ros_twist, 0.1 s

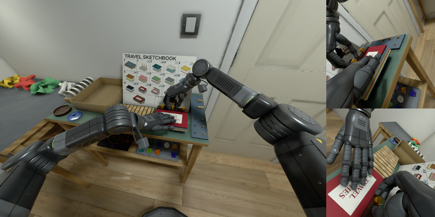R 596 -13 878, 0 4 -100, -5 100 4, 22, tips 15 29 124, 24 65 126, 6 66 125, -10 40 66, -21 40 59. L 453 55 832, 9 -8 -99, -67 73 -12, 30, tips 56 -104 75, 27 -143 96, 4 -153 102, -18 -145 98, -40 -123 85. Base. Head 4 33. Camera 172 6 1258, 73 6 -68, 7 -100 -1

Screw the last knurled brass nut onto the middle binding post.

right_twist: {linear: {x: 0.000, y: 0.000, z: 0.000}, angular: {x: 0.00, y: 0.00, z: 0.00}}
right_gripper: {position: 0.013}
right_thumb: {thumb_x: 0.000, thumb_y: 0.020, thumb_z: 0.000}
right_index: {index_x: 0.000, index_y: -0.020, index_z: 0.000}
right_middle: {middle_x: 0.000, middle_y: -0.020, middle_z: 0.000}
right_ring: {ring_x: 0.000, ring_y: 0.000, ring_z: 0.000}
right_little: {little_x: 0.000, little_y: 0.000, little_z: 0.000}
left_twist: {linear: {x: 0.000, y: 0.000, z: 0.000}, angular: {x: 0.00, y: 0.00, z: 0.00}}
left_gripper: {position: 0.015}
left_thumb: {thumb_x: 0.000, thumb_y: 0.000, thumb_z: 0.000}
left_index: {index_x: 0.000, index_y: 0.000, index_z: 0.000}
left_middle: {middle_x: 0.000, middle_y: 0.000, middle_z: 0.000}
left_ring: {ring_x: 0.000, ring_y: 0.000, ring_z: 0.000}
left_little: {little_x: 0.000, little_y: 0.000, little_z: 0.000}
cmd_vel: {linear: {x: 0.000, y: 0.000}, angular: {z: 0.00}}
head: {pan: 0.00, tilt: 0.00}
